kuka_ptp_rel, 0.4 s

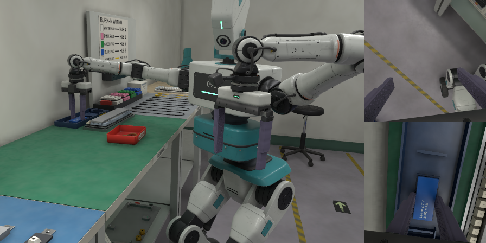R joints 96 82 -86 71 -93 99 -47, 398 -624 26, 0 0 -100, -59 81 0, 39. L joints -19 121 33 115 121 -87 38, 367 328 123, 0 0 -100, 0 -100 0, 128. Torso joints 205. Base. Camera 966 826 403, -62 -74 -25, -77 63 3

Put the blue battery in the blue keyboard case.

R: PTP_REL {A1 -0.55, A2 -0.04, A3 -0.21, A4 -0.10, A5 0.19, A6 -0.70, A7 -0.03}
R: GRIP(29.0)
L: PTP_REL {A1 -0.14, A2 0.16, A3 0.06, A4 -0.09, A5 0.06, A6 0.06, A7 0.00}
